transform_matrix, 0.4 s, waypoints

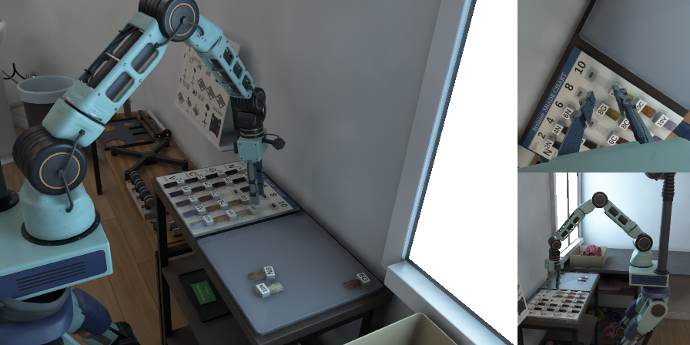R 559 121 61, 10 -8 -99, -69 -73 0, 42. Base. Camera -31 -864 760, 45 75 -48, 87 -49 5
matrix: 0.719 -0.688 0.096 0.559 -0.683 -0.726 -0.085 0.121 0.128 -0.005 -0.992 0.061; gripper: 0.042
base: 0.000 0.000 0.000

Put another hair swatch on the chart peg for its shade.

matrix: 0.060 -0.998 0.007 0.510 -0.992 -0.060 -0.110 0.024 0.110 0.000 -0.994 0.060
